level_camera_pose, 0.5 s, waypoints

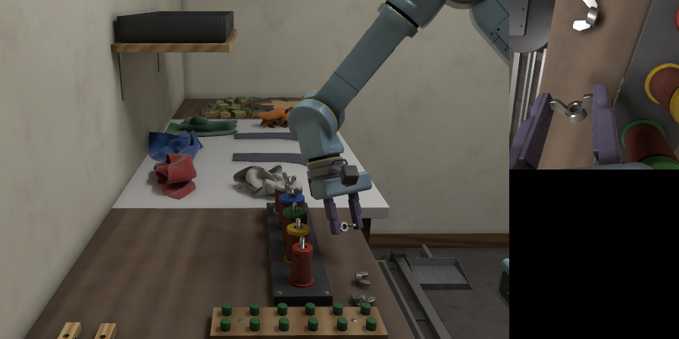R 145 374 802, 19 91 -36, -89 0 -47, 37. Base. Camera 444, 0 32 95, 100 0 0
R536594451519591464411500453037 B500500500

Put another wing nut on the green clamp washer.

R530583456479564426404499527027
